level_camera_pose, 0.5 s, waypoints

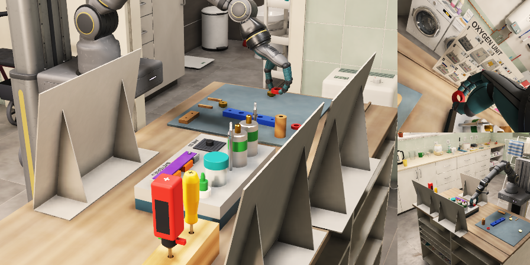R 195 501 1467, 0 100 0, 74 0 -68, 23, tips 13 21 104, 20 56 105, 5 56 105. Base. Camera 689, -1 39 92, 100 1 0
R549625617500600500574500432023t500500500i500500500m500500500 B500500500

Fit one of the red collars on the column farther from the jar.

R531620590500600500557500418008t501515496i499492498m500493498
